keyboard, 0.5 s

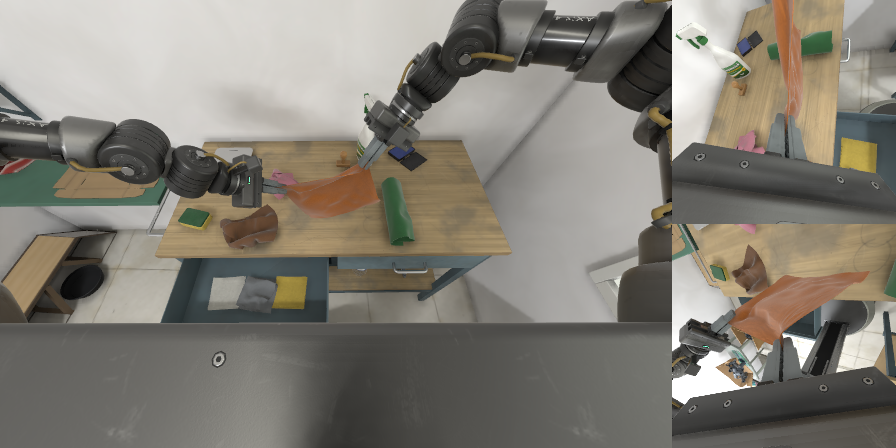R 69 380 399, -53 81 -25, 83 56 4, 2. L -143 451 378, 60 70 40, 0 50 -87, 2. Base. Head 0 59. Camera 1572, 0 86 52, 100 0 0

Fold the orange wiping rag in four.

R> a17 f29 w2 i1 j8 x2 L> a24 r23 w8 i9 q9 j11 x2
